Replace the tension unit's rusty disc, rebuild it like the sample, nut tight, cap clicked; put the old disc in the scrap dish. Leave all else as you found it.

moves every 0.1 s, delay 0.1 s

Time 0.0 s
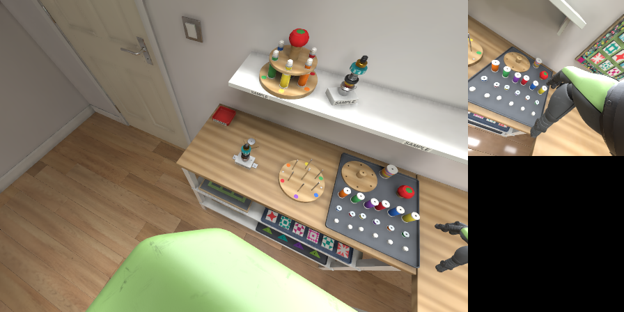C559 R644644265500600500549500587096t515488623i521606624m504606625r487607622e624537201

hold
Rm500498500
Ri498500500m500481499r500489501
Ri496500500m500456485r500458494
Ri495500500m502444462r502436467
Ri496500500m502457456r503447447
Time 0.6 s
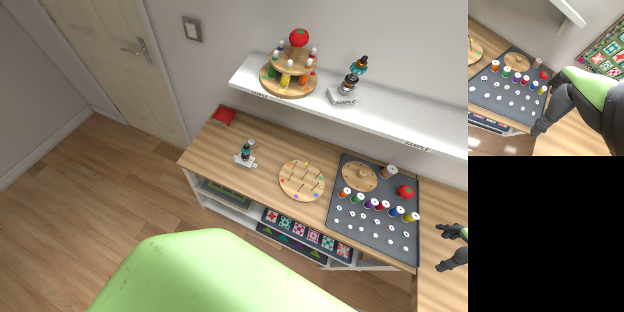C559 R644644265500600500549500587087t515488623i518605624m504574619r487580621e624537201

Rm502480467r502475456
Rr501495477
Rm500498493r500499493
Rt500501500i500497501m500500495r500500495
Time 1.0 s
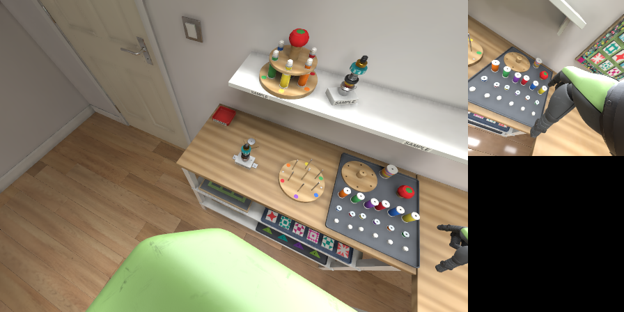C559 R644644265500600500549500587071t515488623i515605624m506543578r490539571e624537201

R498500496502501498500t500509501i500486501r500501496
R496501490504504494500t500512501i500484501
R493502486506507491500t500515501i500486500
R489502486507509491500t500513500i500488500
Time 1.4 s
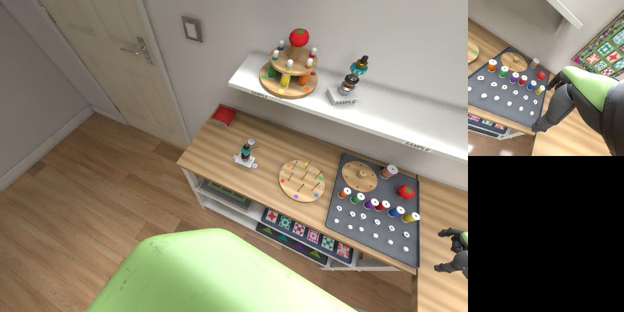C559 R644644263504600503552495586058t515495624i515593625m506543574r490540566e623540194

R487503488506510491500t500513500i500487500
R487504492504511492500t500513500i500487500
R487504496503512494500t500512500i500488500
R487504499502513495500t500510500i500490500
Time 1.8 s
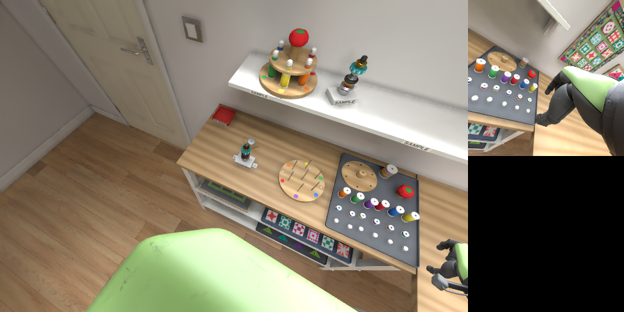C559 R639645258519598510564480574032t515513624i515576625m506543574r490540566e614561174

R487504502501514497500t500509500i500496500
R487505505499514498500t500508500i500496500
R488506509497513500500t501513497i501485496m500500499r500500499
R488506514495512503500t500501500i499498500m500500501r500500499
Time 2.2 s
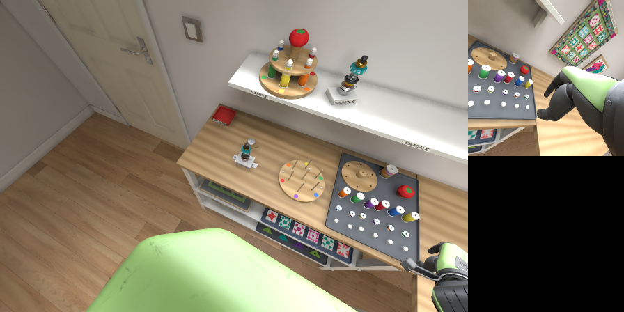C559 R633647259525597506577477560017t515524624i516569625m506543574r490540566e598589168

R488507519493511506500t501511497i501489497m501500500
R488507524491509508500t502527490i504477490m500500498r500500497
R490505525491505509500t500505499i500496499m500500499r500500501
R493503523492502509500t499490503i498512504m500500501
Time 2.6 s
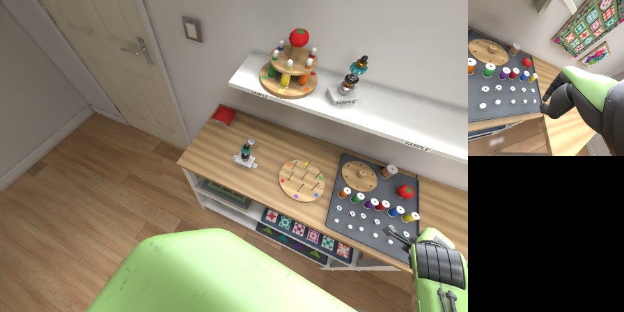C559 R628650267515598492587491549000t516541620i518551620m506543573r490540564e583616184

R496501515494500506500m500500502r500500502
R498500506
hold
hold
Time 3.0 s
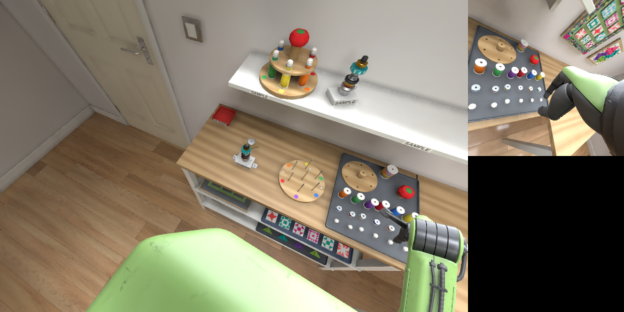C559 R626651272508598484587500549013t515527624i515566626m506543574r490540566e579623199

hold
B497500504
B489500515
B478499530
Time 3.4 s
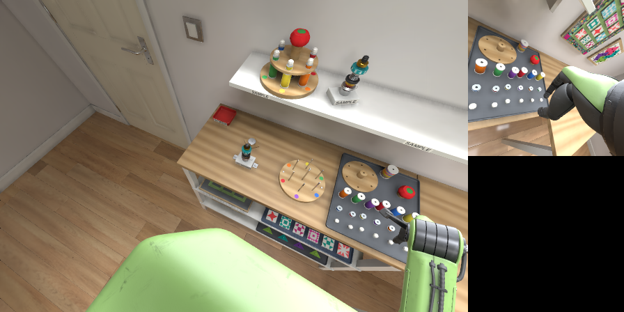C559 R626651272508598485587500549014t515526624i515566626m506543574r490540566e579623198

R498498498 B468499544
B459498554
R498499499 B453497562
B448497569
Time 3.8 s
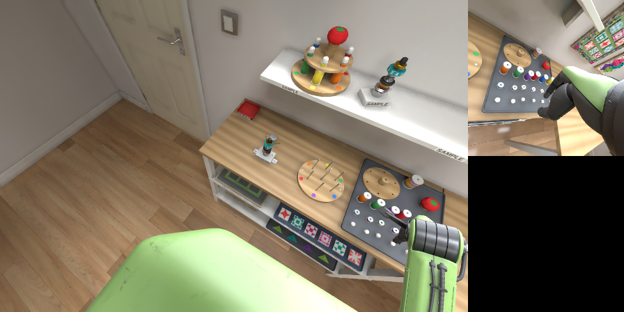C559 R626651272509598485587500549014t515526624i515566626m506543574r490540566e580623199

R500500500 B447497571
B447497571
B450497568
B455497561
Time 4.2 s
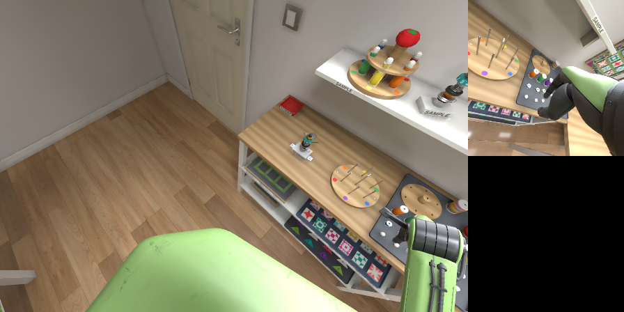C559 R626651272509598485587500549014t515526624i515566626m506543574r490540566e580623199

B462498551
B470498538
B480499525
R501501501 B491499511
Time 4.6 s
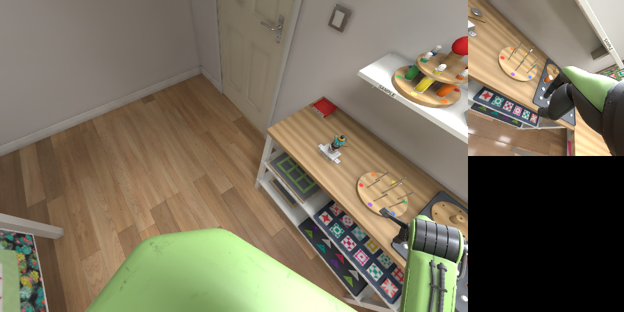C559 R626650273509598485587500549014t515526624i515566626m506543574r490540566e580623200

R501501501 B504499506
B517500513
B530500527
B541501538
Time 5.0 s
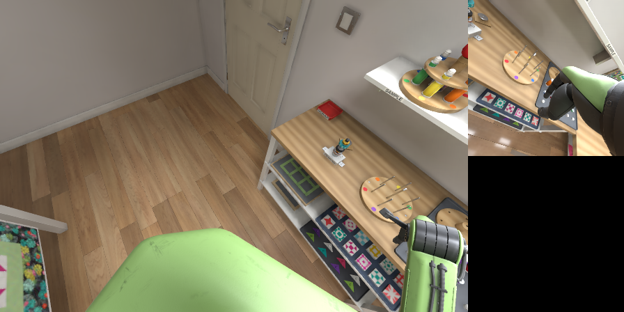C559 R626650273509599485587500549014t515526624i515566626m506543574r490540566e579623198

B551502547
B557503552
R500501503 B560503553
B561503553
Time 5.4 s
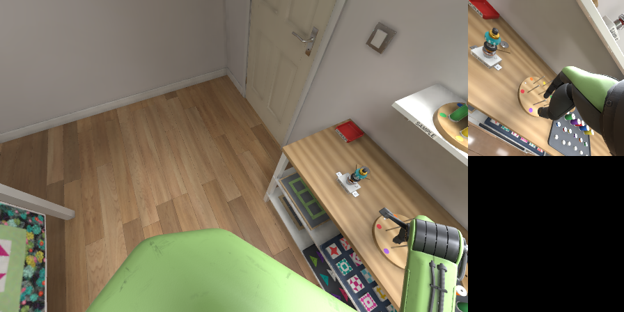C559 R626651272509598485587500549014t515526624i515566626m506543574r490540566e577623194

B559503550
R499499500 B554502546
B546502539
B535501531
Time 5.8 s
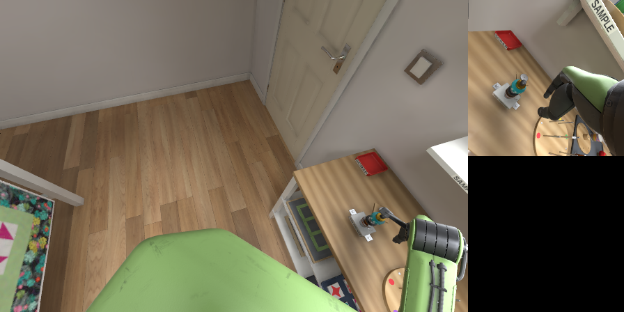C559 R626651272508598485587500549014t515526624i515566626m506543574r490540566e579623198

B523501519
R498498496 B510501508
hold
hold
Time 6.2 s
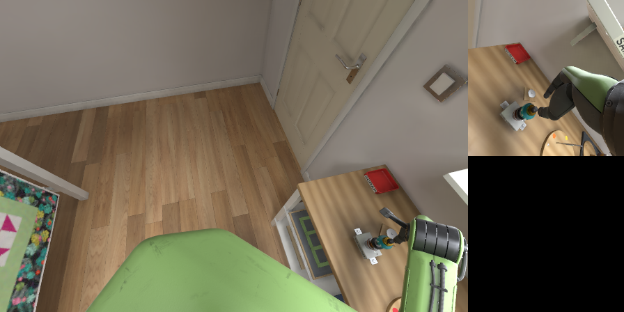C559 R626651272508598484587500549014t515526624i515566626m506543574r490540566e579623198

hold
hold
hold
hold
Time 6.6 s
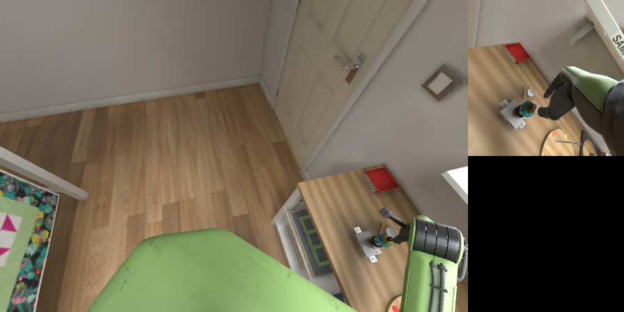C559 R626651272509598485587500549014t515526624i515566626m506543574r490540566e579623199

hold
R499497496502505501500t500498500i500503500
R499496494503510502500t500495500i500506500
R499504494506512502500
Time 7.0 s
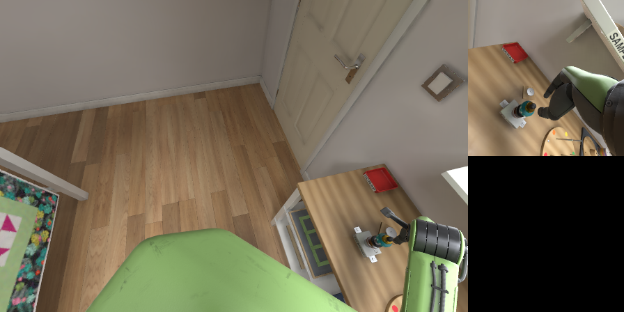C559 R626650271507599486590500545015t515525624i515568626m506543574r490540566e580622199

R499514495509513503500
R499519497510513504500
R499519500512513503500
R500518501513512503500
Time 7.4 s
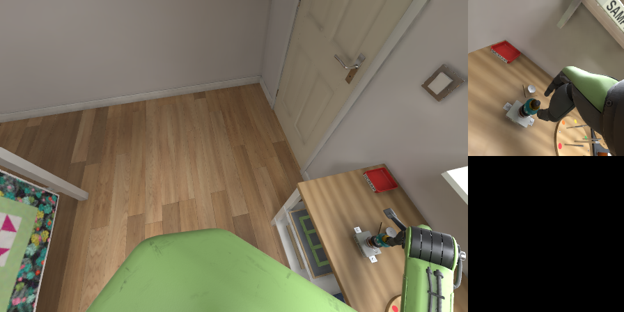C559 R625656270500600499596500526021t515521624i515572626m506543574r490540566e578622195

R500517501513511502500
R500515500510507502500
R500512499506503501500
R500506500
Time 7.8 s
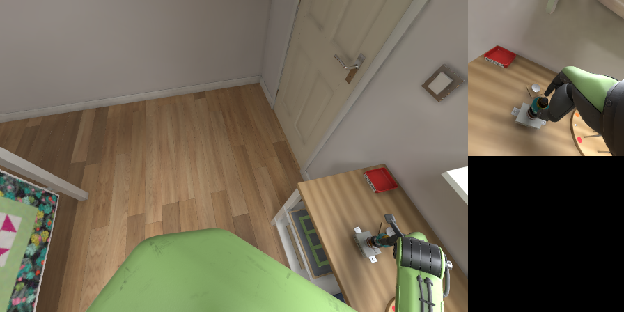C559 R625663271498599515599500513021t515521624i515572626m506543574r490540566e576622190

R500502500501500500500
hold
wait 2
R500500501t500505500i500495500
Rt500506500i500494500
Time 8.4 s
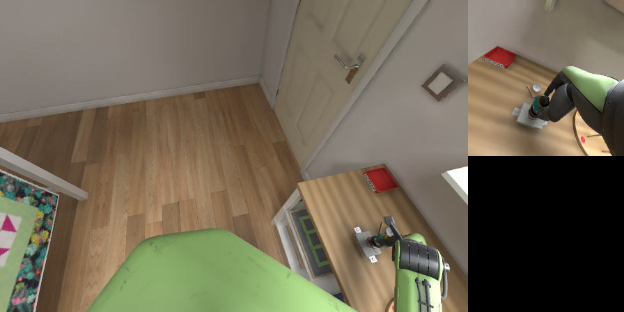C559 R625664271498598517599500513021t515521624i515572626m506543574r490540566e575622189

Ri500494500
Rt500504500i500494500
Rt500499500i500494500
Rt501507498i501491497m500500499
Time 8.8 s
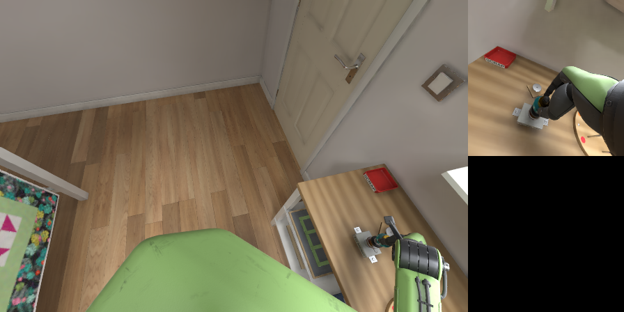C559 R625664271498598517599500513014t515526624i515567626m506543574r490540566e575622190

Rt502523493i504477491m500500497r500500497
Rt504536485i507465483
Rt504538482i507464481m500500497r500500497
Rt504538482i507463481m500500497r500500497
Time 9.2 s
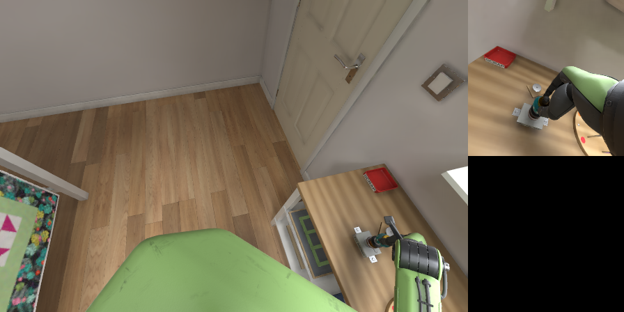C559 R625664271498598517599500513010t516528624i516564625m506543572r490540564e575622190

R499499500499498500500m500500497
R499499502493492498500m500500497r500500497
R500499503487485497500m500500497r500501497
R499499503486482496500
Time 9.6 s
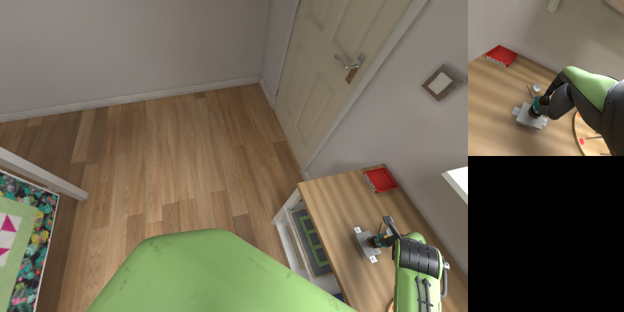C559 R625664271498599513598500518009t516529624i515564625m507544569r490540561e575622191

R499499503488482496500m500500497r500501497
R499499502493489498500
R499499501497496499500t503537483m500500497r500501498
hold
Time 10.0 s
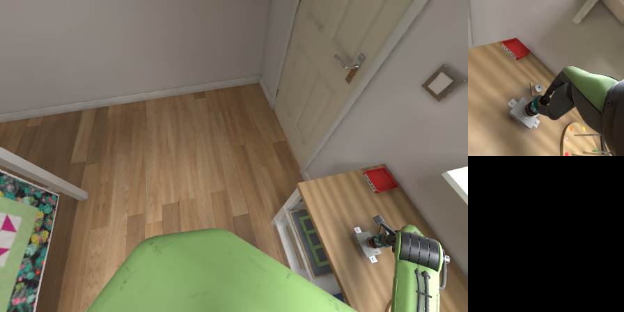C559 R625664271502600496592500540009t516529624i515564625m507544565r490541557e575623194

hold
Rm500501499r500501499
hold
hold
R499499501500500500500
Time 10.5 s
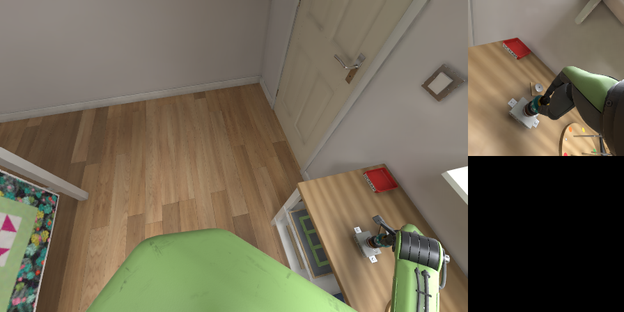C559 R625664271502600495591500541010t516529624i515564625m507545563r490543556e575624194

hold
hold
R498499502493486496500
R497499503487472492500
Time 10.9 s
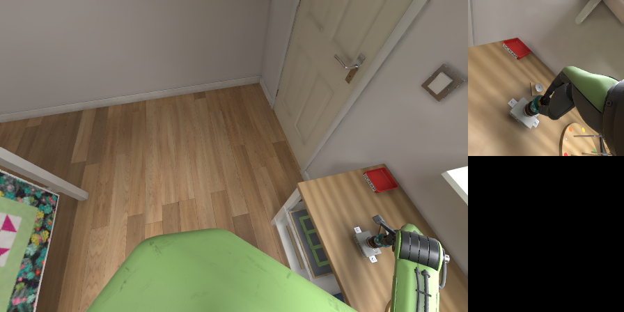C559 R625664272503600494590500543010t516529624i515564625m507545563r490543556e575624195

R496499503486467489500
R495500502487467488500
R495500501489467486500
R495500501491469486500
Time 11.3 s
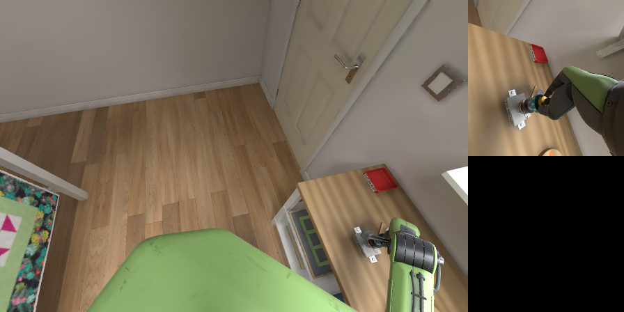C559 R624664272527594481559500581010t515530624i515564625m507545563r490543556e573624193

R496500501494481491500
hold
hold
R499499500500500500500
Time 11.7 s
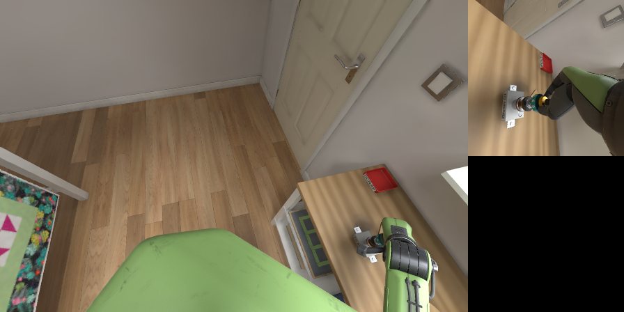C559 R624664272542589482539500592010t515529624i515564625m507545563r490543556e571624189

Rt502529488i505471487
Rt501510497i502489497
Rt500499500i499501500
Rt500498500i498502500
Rt500497500i499503500
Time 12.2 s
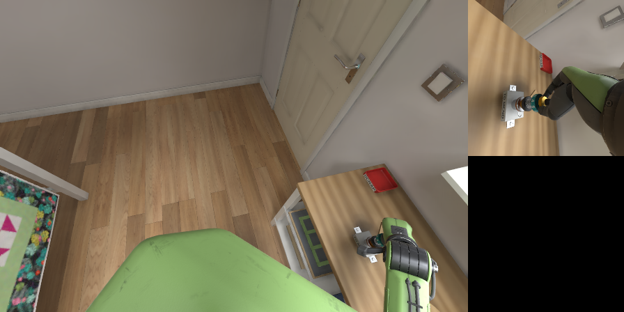C559 R624664272542589483539500592012t515528624i516565625m507545563r490543556e571624189

R499500500t500497500i500504500
Rt500493500i500507500m500501503r500498504
Rt500495500i500505500m500498507r500499505
Rm500499509r500499505
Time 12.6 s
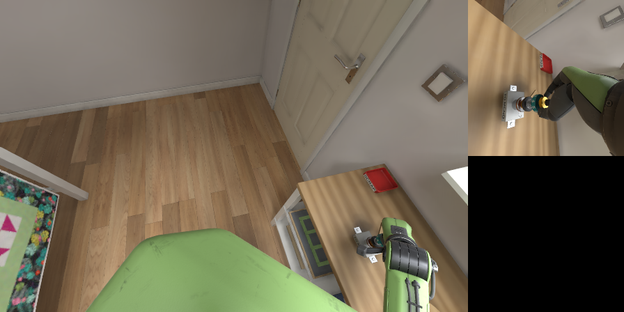C559 R624664272542589482539500592018t515524624i515570625m507545563r490543556e571624189

Rm500499508r500499506
R500500500501501500500t500496500i500504500r500499505
R501499501502507503500r500499504
R503499501503513506500r500500502
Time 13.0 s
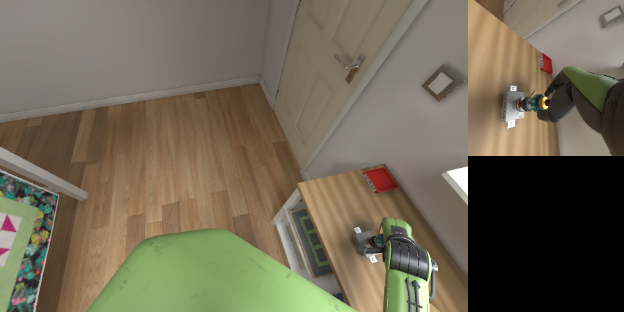C559 R624664272542589483539500592023t515520624i515573625m507543573r490541564e571624189

R503499501504515507500
R503499501505516507500r500500501
R503499500505516507500
R503499500505516507500
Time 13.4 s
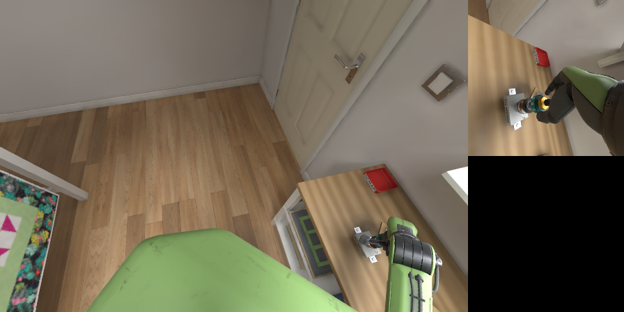C559 R625664272528594481558500582028t514517624i515576625m507544574r490541566e572624192

R503499499506516506500
R503499500506516506500
R503499499506516505500
R502499499507516505500
